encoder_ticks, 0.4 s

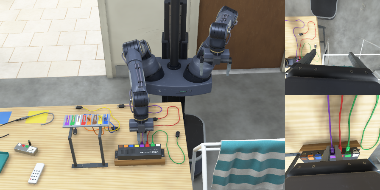R joints -12 58 -7 48 -17 58 7, 714 -132 57, 33 3 -95, -10 100 0, 15. L joints -18 26 -1 53 -20 107 13, 494 197 320, 0 0 -100, 0 100 0, 110. Torso joints 452. Base. Camera 1966 28 1390, -77 -9 -63, -9 100 -3
1907,2712,1968,2599,1858,2705,2133,15,1838,2340,2037,2651,1826,3261,2193,110,452,0,0,2048

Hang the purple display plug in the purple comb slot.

1906,2711,1967,2601,1858,2705,2134,0,1838,2340,2037,2651,1826,3261,2193,110,452,0,0,2048
